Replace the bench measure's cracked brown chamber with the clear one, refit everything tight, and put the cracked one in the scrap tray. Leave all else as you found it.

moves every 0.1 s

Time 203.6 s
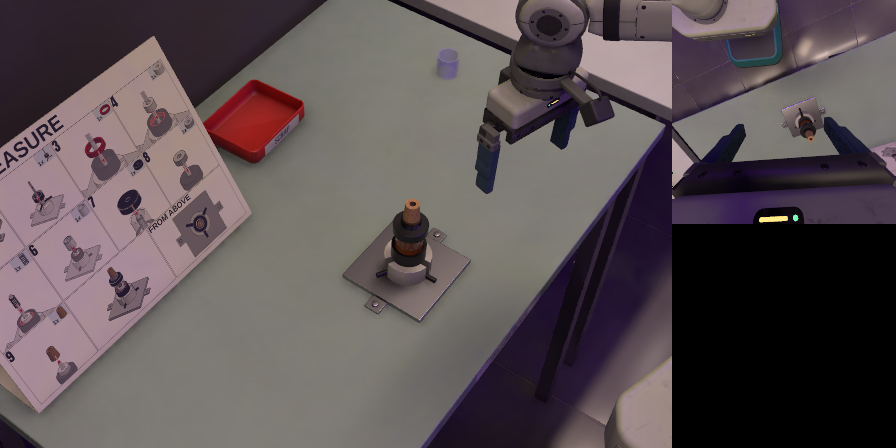C549 R554707453500600500420500439110e642641426

hold
B504500503
B513500512
B524501525
R498501501 B534501538
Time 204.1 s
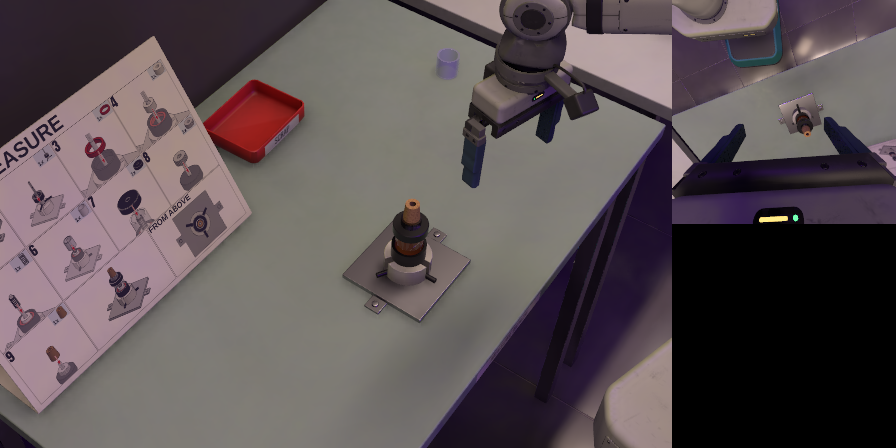C549 R549707456500600500422500437110e638641430

B541501547
B544502552
B541502553
B533502547
B522503536
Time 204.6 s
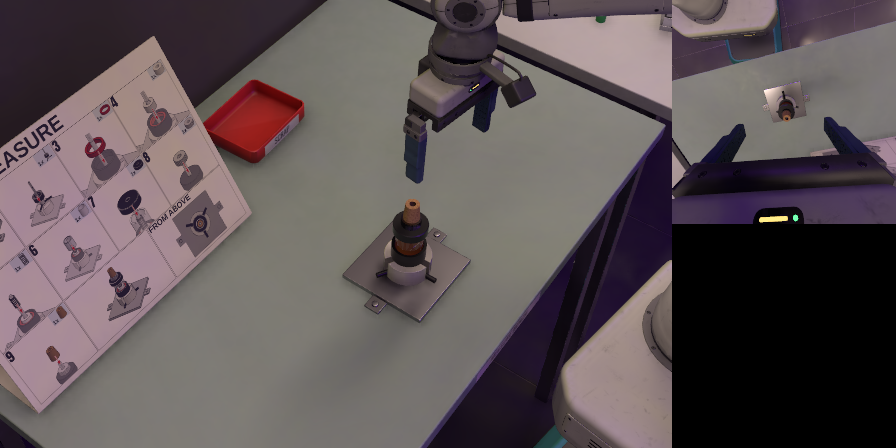C549 R532707459500600500431500428110e624641444

hold
hold
R502499499
hold
hold
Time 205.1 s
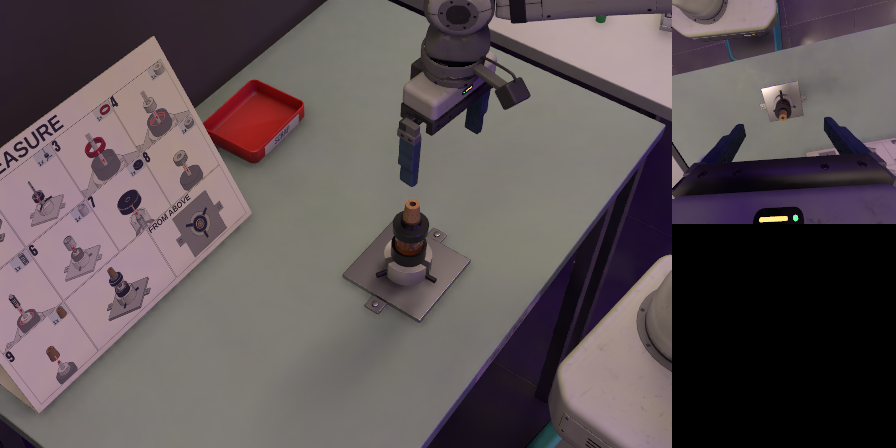C549 R531708458500600500432500427110e622641446

hold
hold
hold
R499503501500516500460 B500500500
R498506503500534500460
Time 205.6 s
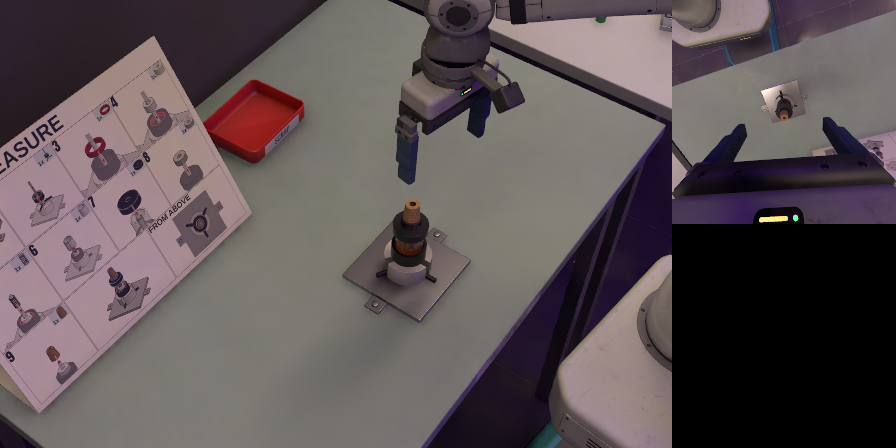C549 R531708458500600500421500439102e622641446

R496510506500547500460
R495513507500555500460
R494517508500559500460
R493520509500559500465
R493520509500559500500
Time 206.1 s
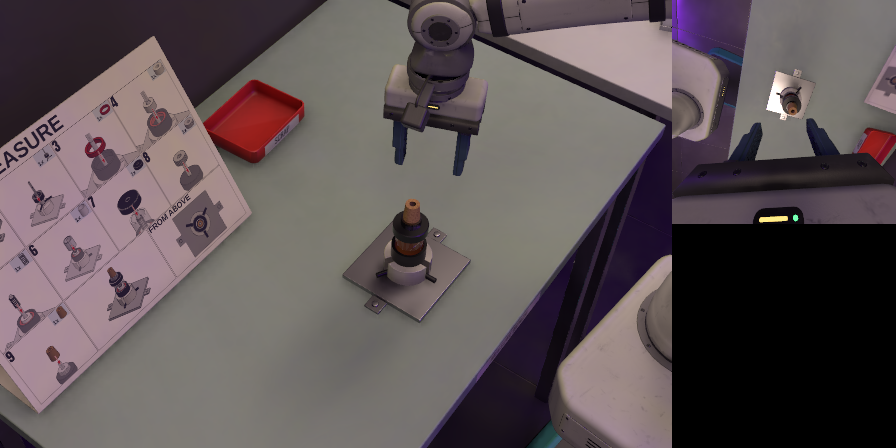C549 R527717462501600500407501536057e617641447

R494518509500559501500
R495516508500560500500
R496513506500558500500
R496509505501551500500
R498506503501541500500
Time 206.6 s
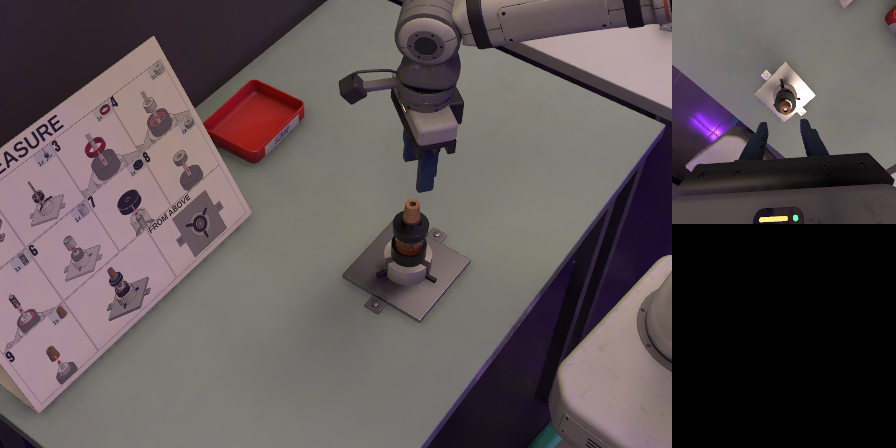C549 R525724466500600500482500598045e612642448

R499502501500524500500
hold
hold
R500500500
R500502500
R500511501
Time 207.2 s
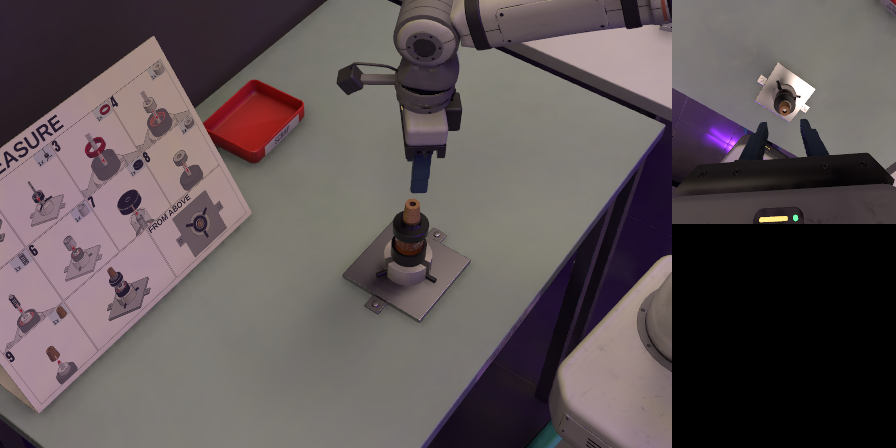C549 R525725466500600500495500600045e612642448

R499521501500501500500
R499529501
R499532501
R500532500
R501529500
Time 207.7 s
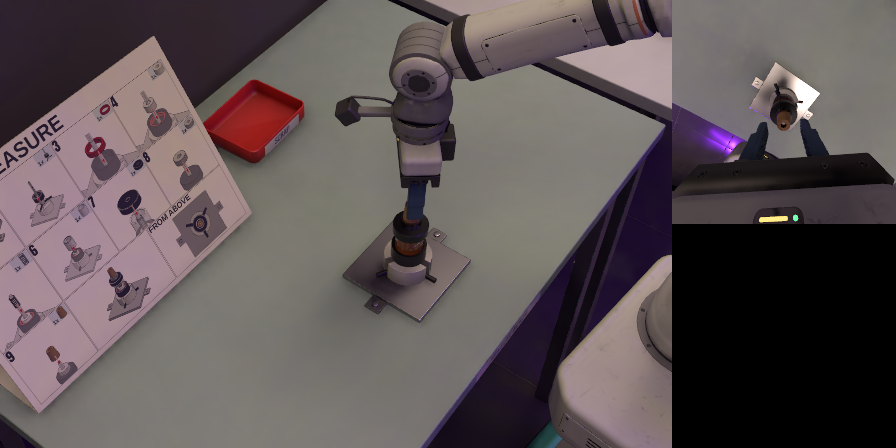C549 R524739466501600500496500600045e606643449

R501524500
R500519500
R500511500
hold
hold
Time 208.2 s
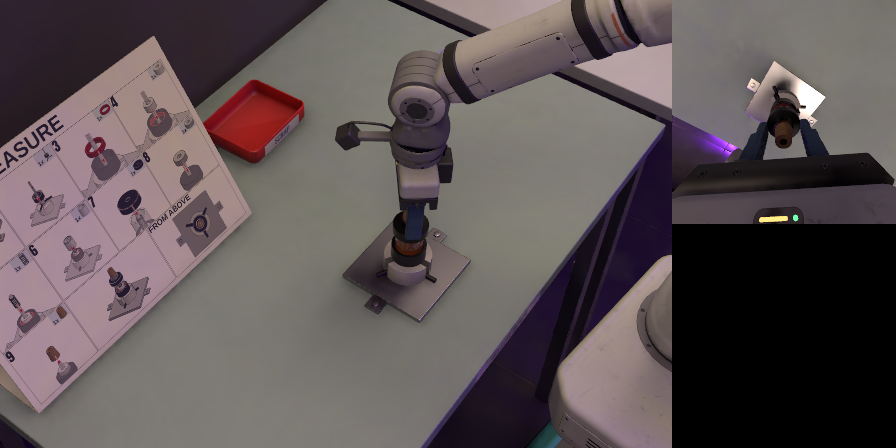C549 R524748466501600500496500600045e603643450

hold
hold
R500500500500500500470
hold
hold
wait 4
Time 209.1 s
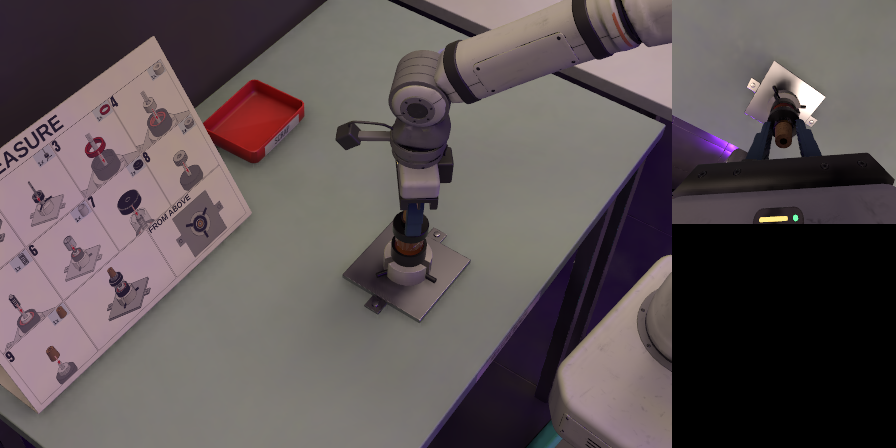C549 R524748466500600500496500600028e603643450

hold
hold
hold
R500500500500487500500
R500500500500463501500
R500500500500446501500
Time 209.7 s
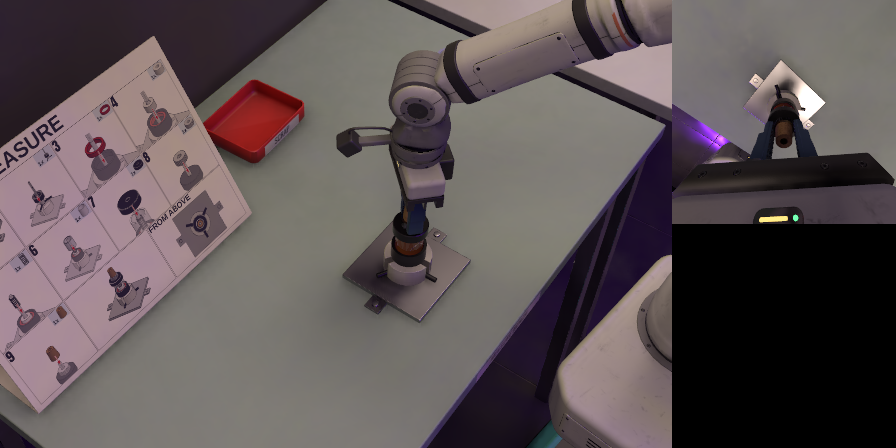C549 R524748466500600500472500596026e603643450

R500500500500440500500
R500500500500439500500
R500500500500439500500
R500500500500440500500
R500500500500440500500
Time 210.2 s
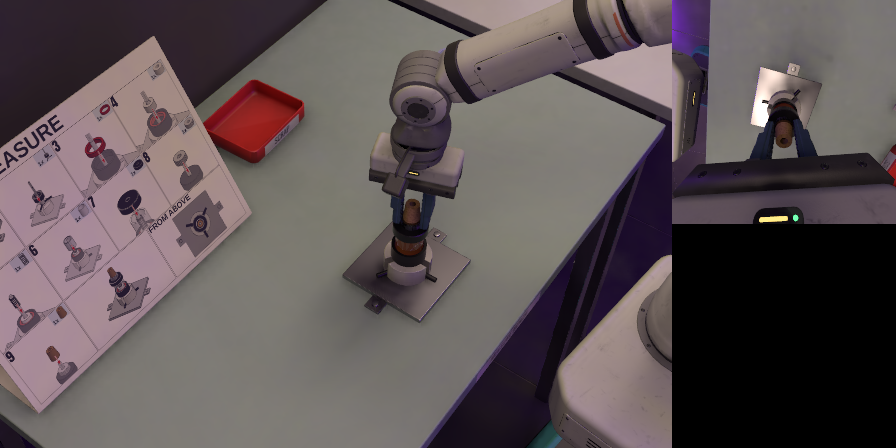C549 R524748466500600500402500518026e603643450

R500500500500440500500
R500500500500440500500
R500500500500440500500
R500500500500439500500
R500500500500439500500
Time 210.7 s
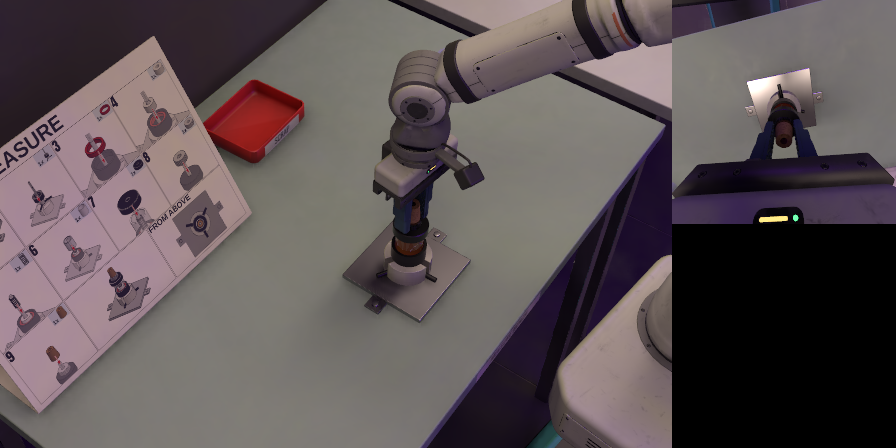C549 R524748466500600500441500419026e603643450

R500500500500440500500
R500500500500440501500
R501500500500440501500
R501500500500440500500
R500500500500440500500
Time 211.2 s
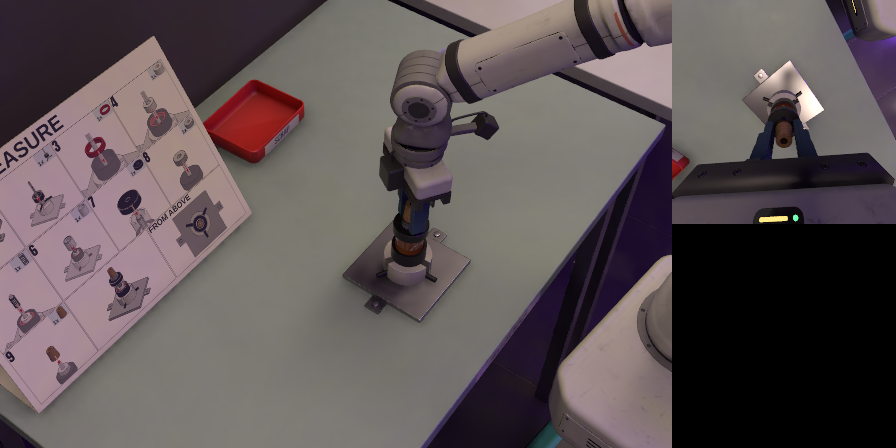C549 R524747466500600500546500411026e603643450

R500500500500439500500
R500500500500439500500
R500500500500440500500
R500500500500440500500
R500500500500440500500
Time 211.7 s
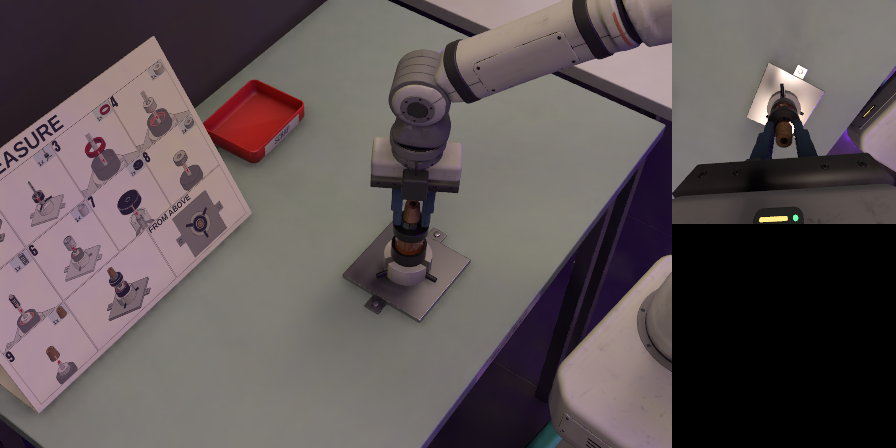C549 R524747466500600500600500502026e603643450

R500500500500440500500
R500500500500440500500
R500499500500440500500
R500500500500453500500
R500500500500476500500
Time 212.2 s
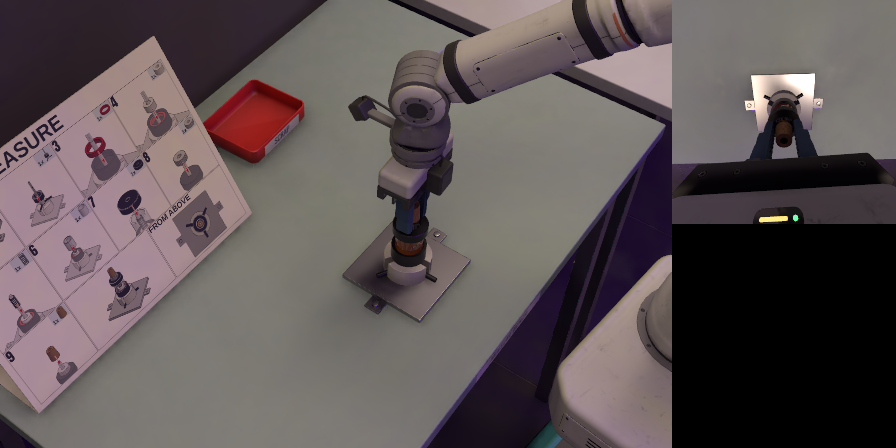C549 R524747466500600500549500587026e603643450

hold
hold
R500500500500500500510
R500500500500500500508
hold
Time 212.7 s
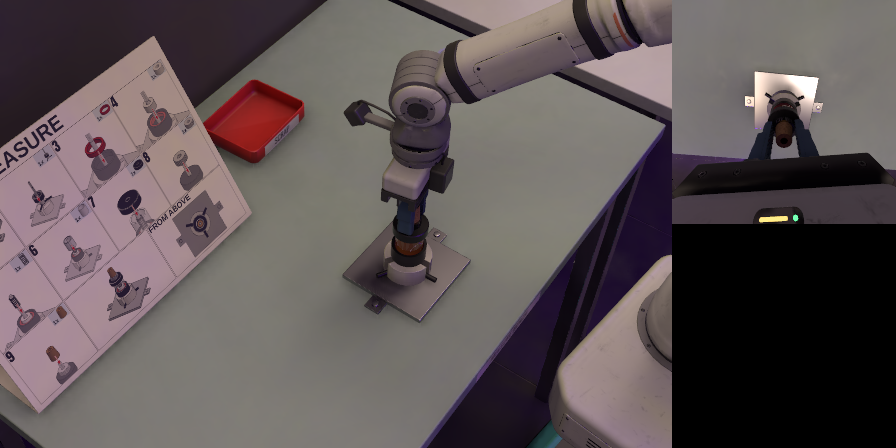C549 R524747466500600500543500590033e603643450

hold
R500499500500504500506
R500499500500525500500
R500500500500547500500
R500500500500558500500
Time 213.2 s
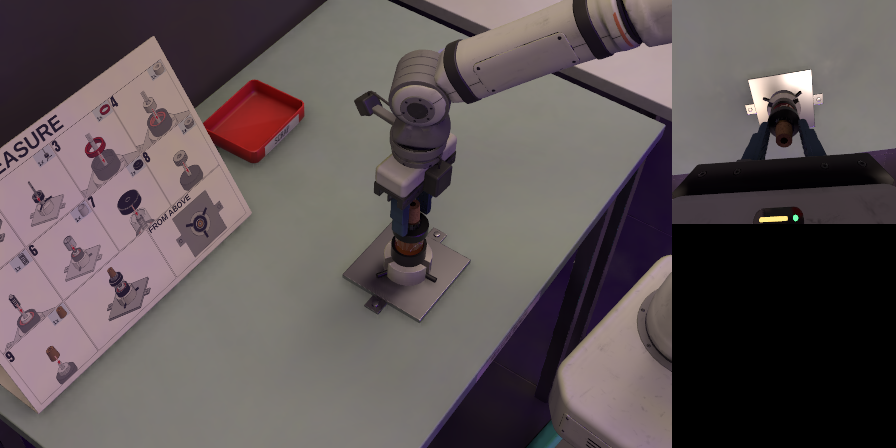C549 R524747466500600500572500569040e603643450

R500500500500560500500
R500500500500560500500
R501500500500560500500
R500500500500560500500
R500499500500560500500
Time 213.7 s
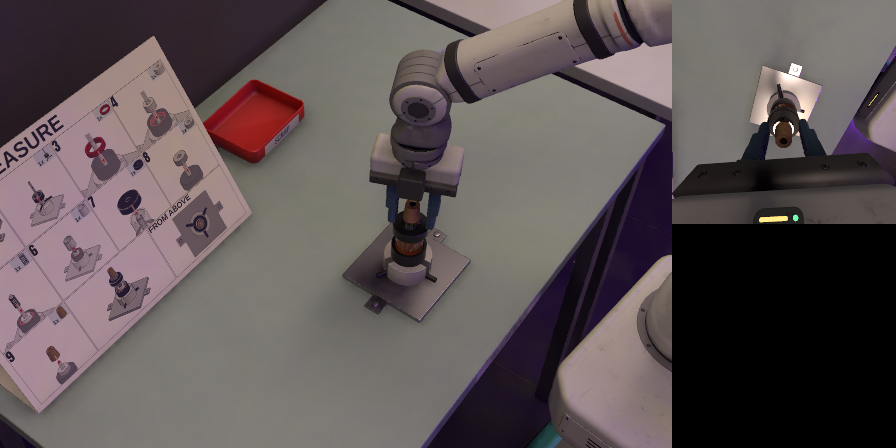C549 R524747466500600500594500466040e603643450

R500500500500560500500
R500500500500561500500
R500500500500561500500
R500500500500560500500
R500500500500560500500
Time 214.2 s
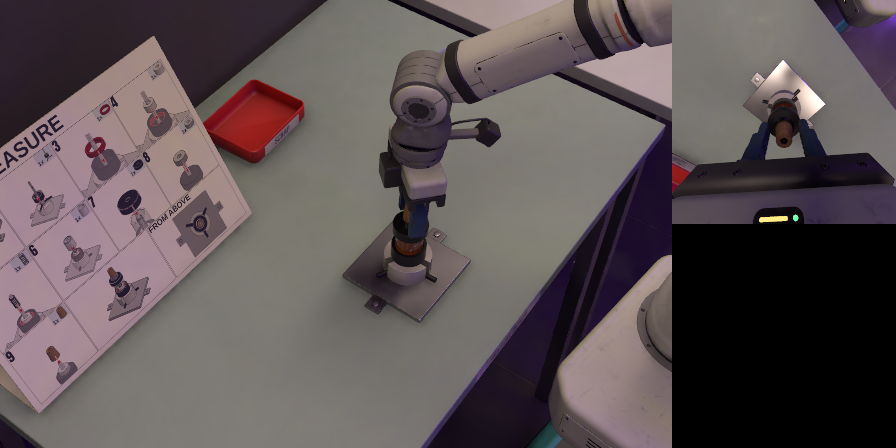C549 R524747466500600500511500401040e603643450

R500500500499560500500
R500500500499560500500
R500499500500560500500
R500499500500560500500
R500500500500560500500
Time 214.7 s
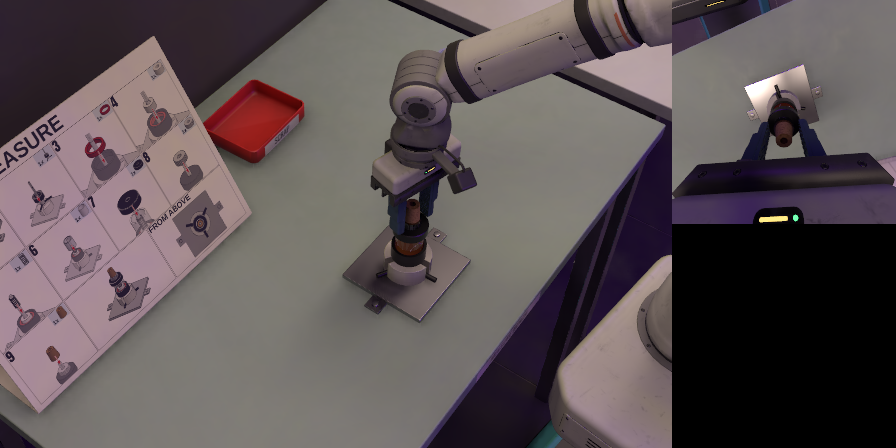C549 R524747466500600500416500446040e603643450

R500500500500560500500
R500500500500560500500
R501500500500560500500
R501500500500560500500
R500500500500560500500
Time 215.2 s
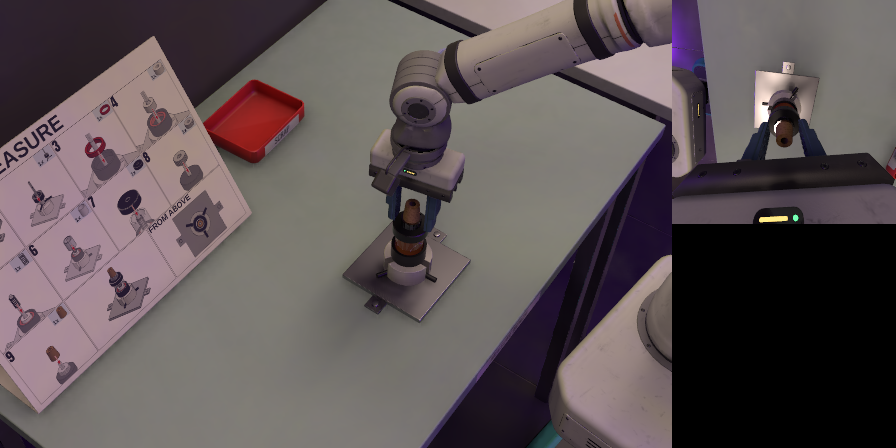C549 R524747466500600500414500552040e603643450

R500499500500560500500
R500500500500560500500
R500500500500556501475
R500500500500536500500
R500499500500514500500
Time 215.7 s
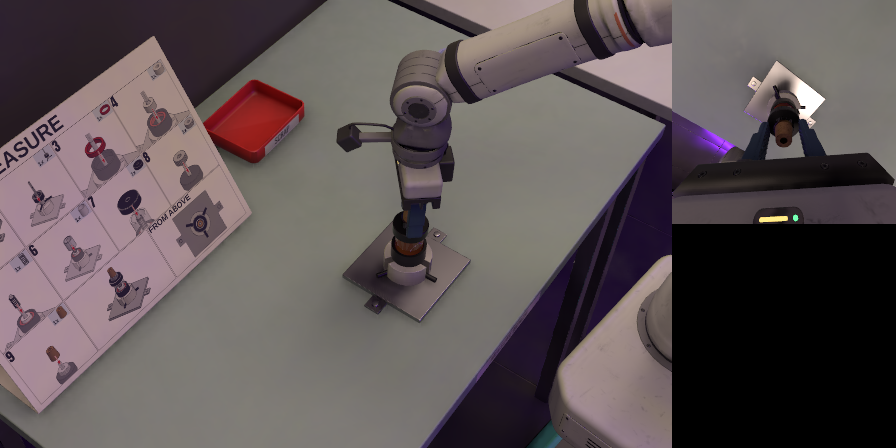C549 R524747466500600500494500600036e603643450

hold
R500500500
hold
R500500500500495500500
R500500500500475500500
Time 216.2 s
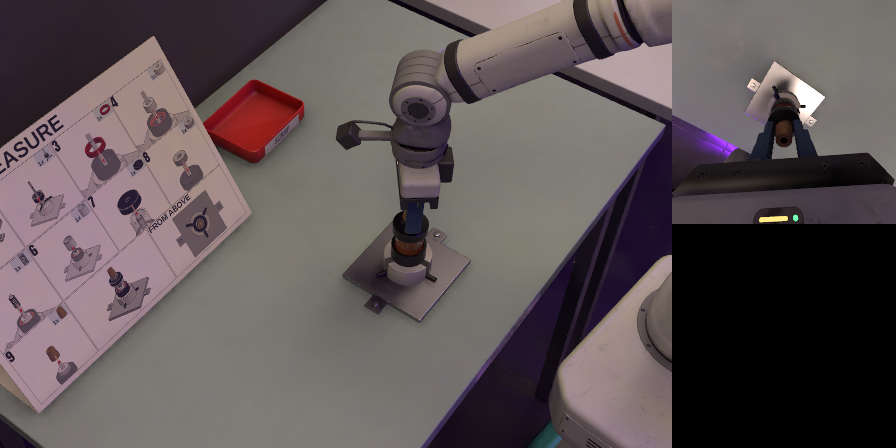C549 R524747466500600500494500600026e603643450

R500500500500453500500
R500500500500442500500
R500500500500440500500
R500500500500440500500
R500500500500440500500
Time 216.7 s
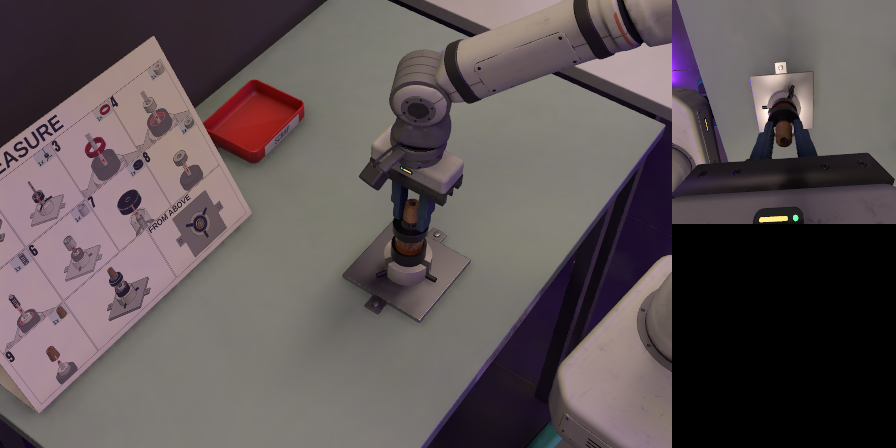C549 R524747466500600500413500549026e603643450

R500500500500440500500
R500500500500440500500
R500500500500439500500
R500500500500439500500
R500500500500440500500
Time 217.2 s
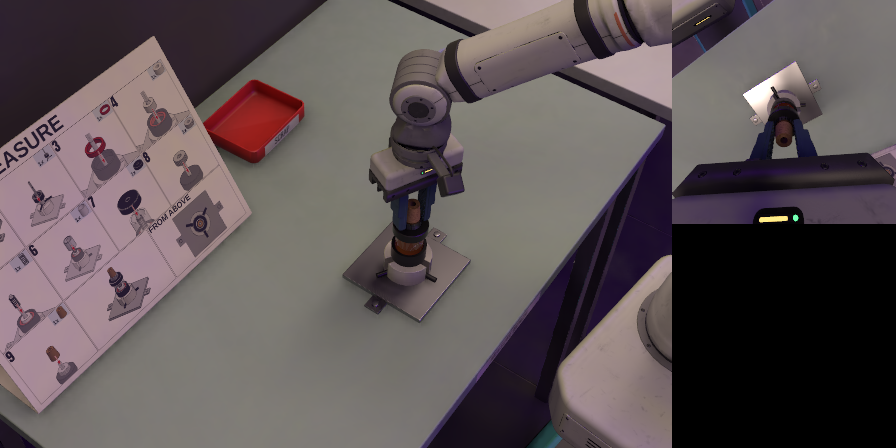C549 R524747466500600500425500434026e603643450

R500500500500440500500
R500500500500440500500
R501500500500440500500
R501500500500440500500
R500500500500439500500
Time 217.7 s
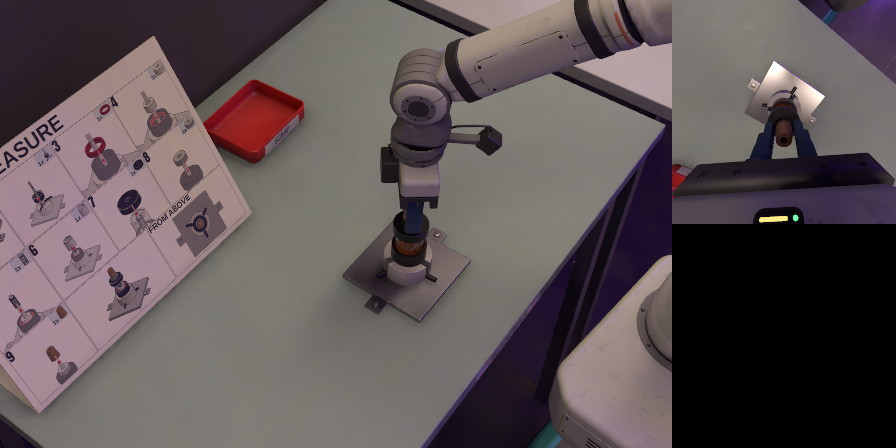C549 R524747466500600500514500401026e603643450

R500500500500439500500
R500500500501440500500
R500500500501440500500
R500500500500440500500
R500500500500440500500
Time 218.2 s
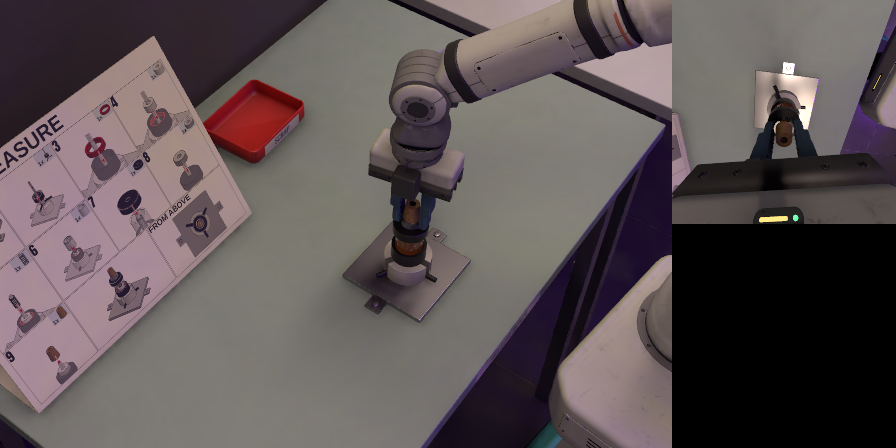C549 R524747466500600500595500469026e603643450

R500500500500440500500
R500500500500439500500
R500500501500439500500
R500500501500440500500
R500500500500444500500
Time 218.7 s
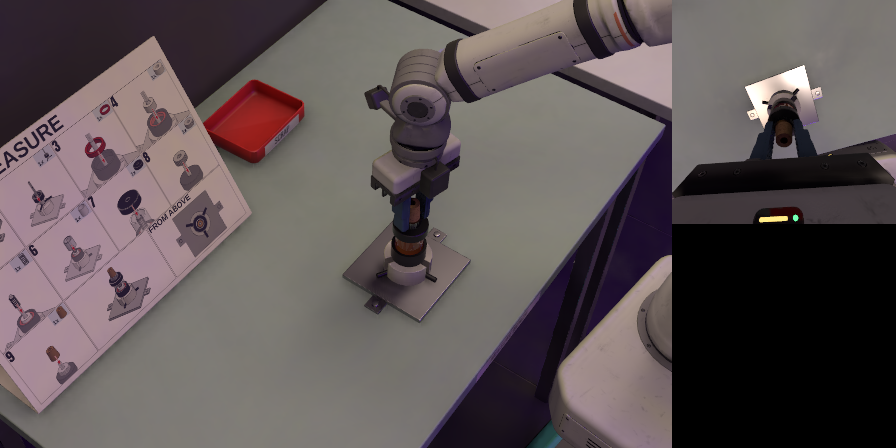C549 R524747466500600500570500572026e603643450

R500500500500465500500
R500500500500487500500
hold
hold
R500500500500500500510
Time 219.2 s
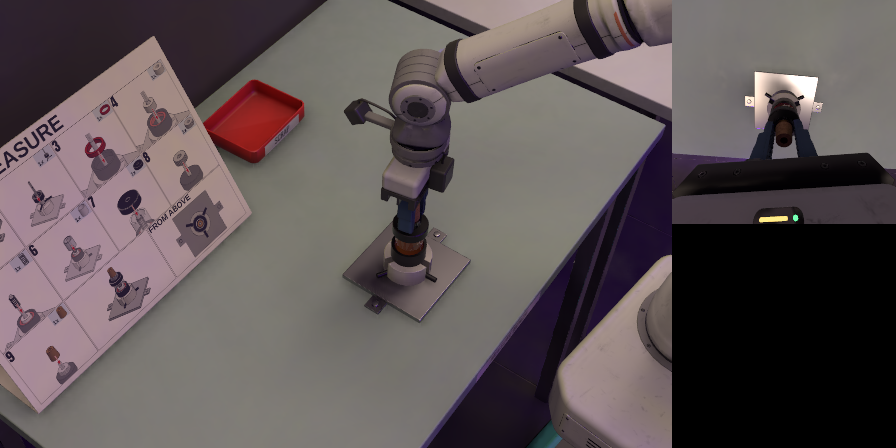C549 R524747466500600500544500590026e603643450

R500500500500500500508
hold
hold
R500499500500500500507
R500494500
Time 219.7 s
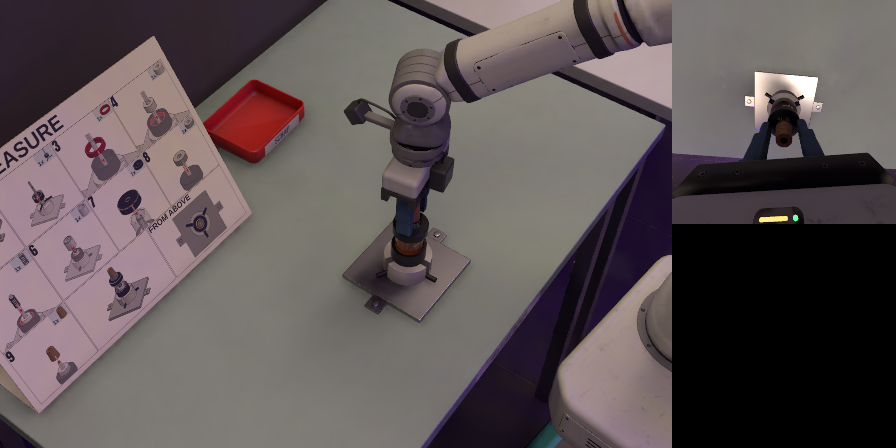C549 R524747466500600500544500590041e603643450

R500489500
R500492500
R500497500
hold
R500500500500500500468
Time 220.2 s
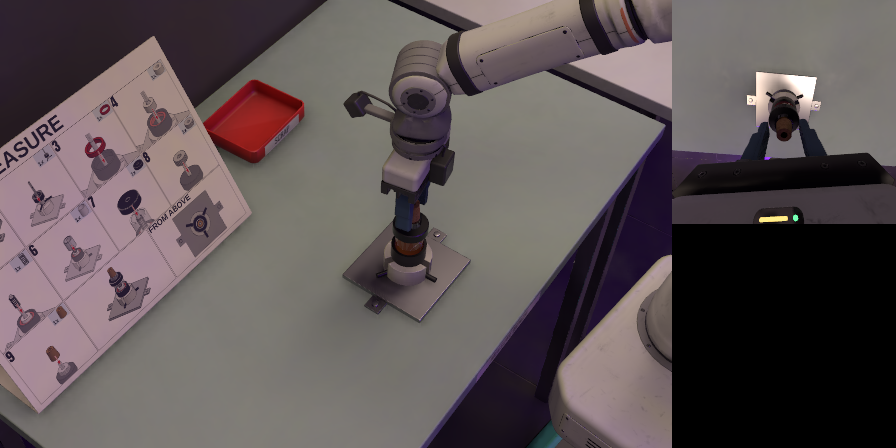C549 R524744466500600500544500590041e605643449

hold
hold
hold
hold
hold
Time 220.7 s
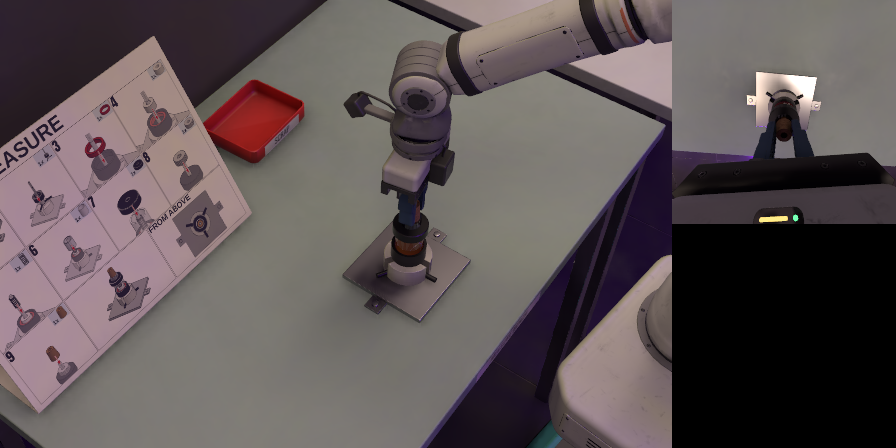C549 R524744466500600500544500590021e604643449

R500498500
R500495500
R500494500
hold
hold
hold
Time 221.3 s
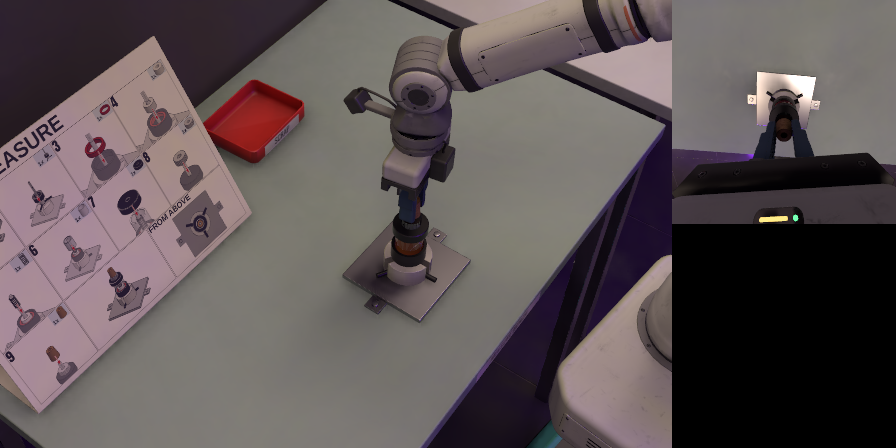C549 R524742466500600500544500590021e605643449

R500489500500514500500
R499479499500529500500
R492476495500542500500
R482481490500552500500
R469491482500556500500
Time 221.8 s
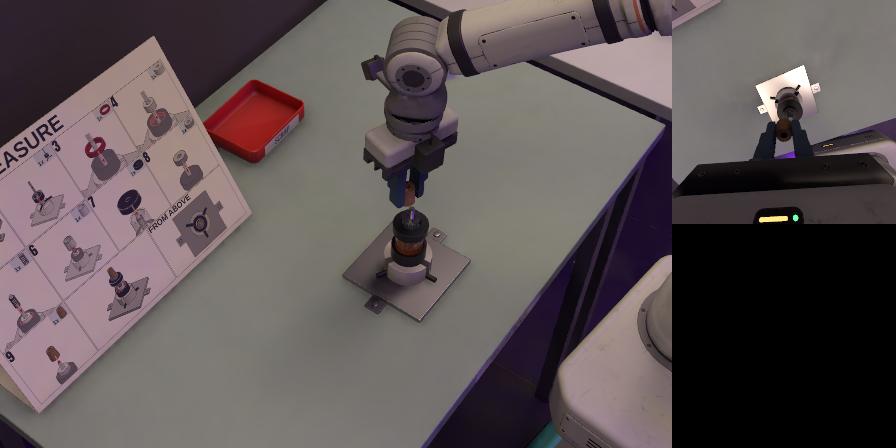C549 R520734464500600500586500551021e606643449

R459500476500557500500
R454508473500557500500
R454514473499558500500
R460525477499558501500
R468538482500558501500
